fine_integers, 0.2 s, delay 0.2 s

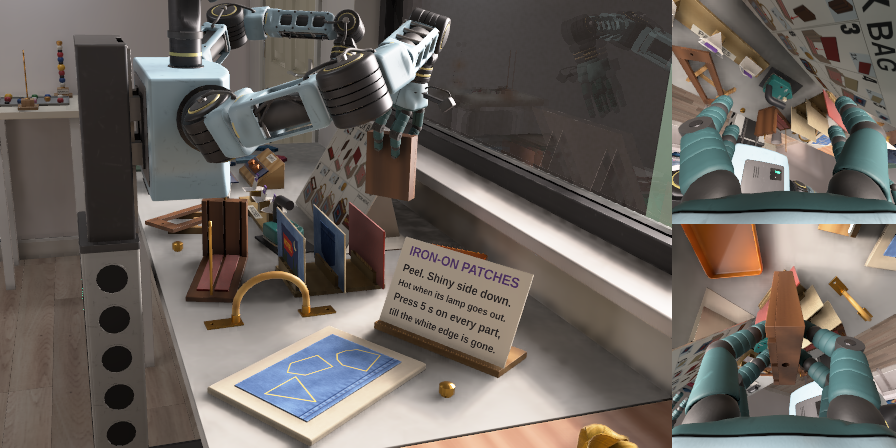R 409 -186 291, -16 19 -97, -76 -65 0, 21, tips 19 -18 131, 19 19 131, -19 19 131, -19 -18 131. L 422 230 271, -29 -31 -91, 72 -69 0, 107, tips 19 62 131, 19 -62 131, -19 -62 131, -19 61 131. Base. Camera -153 -1494 603, 31 90 -32, 95 -32 3
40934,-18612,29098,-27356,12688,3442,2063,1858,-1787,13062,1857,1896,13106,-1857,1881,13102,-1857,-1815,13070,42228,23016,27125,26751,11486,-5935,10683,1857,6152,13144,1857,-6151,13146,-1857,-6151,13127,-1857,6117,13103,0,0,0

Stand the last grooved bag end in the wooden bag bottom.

32875,-9564,30420,-30261,5210,3972,595,1858,-677,12647,1857,-115,12322,-1857,-48,12331,-1857,-14,12369,42236,23019,27141,26752,11483,-5914,10690,1857,6078,13130,1857,-6188,13135,-1857,-6188,13115,-1857,6155,13092,-1,6,0
